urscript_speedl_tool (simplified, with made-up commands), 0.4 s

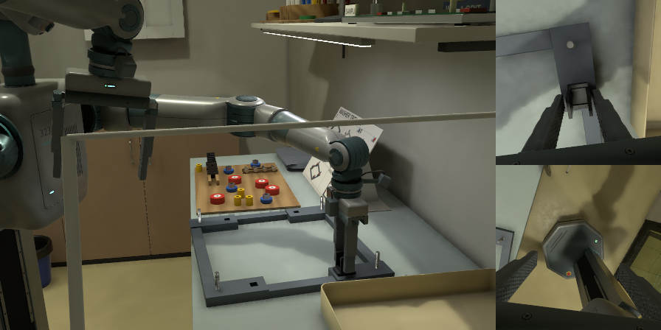R -257 239 777, -20 98 3, -91 -18 -36, 128. L 208 543 996, 0 100 0, 21 0 -98, 45. Base. Camera 594, -1 29 96, 100 3 0

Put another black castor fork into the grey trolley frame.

right: speedl(in_tool([0.000, -0.001, 0.000, 0.00, 0.00, 0.00]), a=5)
right: rq_move(0)
left: speedl(in_tool([0.001, -0.003, -0.061, 0.00, 0.00, 0.00]), a=5)
left: rq_move(165)
set_base([0.000, 0.000, 0.000])
